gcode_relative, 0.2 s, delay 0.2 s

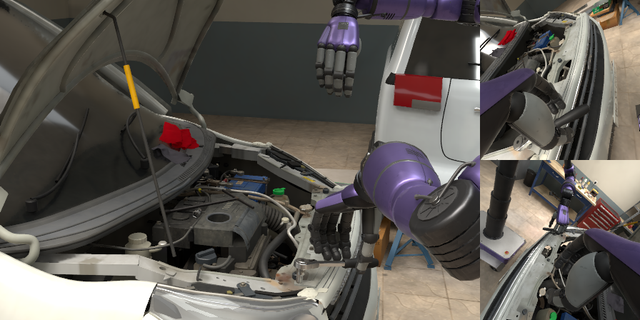R 599 -560 391, 1 0 -100, -1 100 0, 60, tips 26 38 217, 37 125 219, 7 125 219, -22 126 213, -48 130 191. L 515 40 44, 1 1 -100, -61 79 0, 55, tips 27 -41 218, 37 -122 219, 7 -123 219, -22 -123 213, -48 -127 191. Camera 442 1545 726, 23 -93 -27, -97 -24 1

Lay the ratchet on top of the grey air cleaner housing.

T1 G91 G1 X0.0 Y0.0 Z0.0 A0.0 B0.0 C0.0 S60.3
T2 G91 G1 X13.0 Y10.5 Z3.1 A1.3 B-1.5 C0.0 S54.8
